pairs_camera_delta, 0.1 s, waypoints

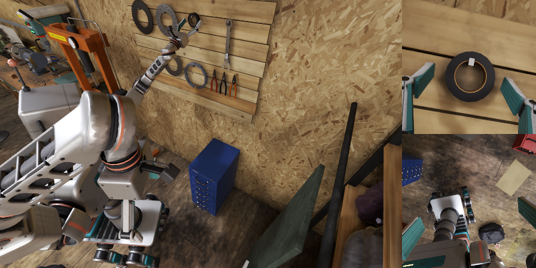R -130 172 454, 3 72 69, -7 69 -72, 144. L -55 -685 1143, 50 -83 23, 82 38 -42, 109. Camera 1879, -3 -72 -69

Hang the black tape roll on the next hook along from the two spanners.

R: position x=+0 y=+0 z=+0 grip=+1 | L: position x=-33 y=+41 z=-28 rotation rx=-0.6 ry=-0.3 rz=+0.5
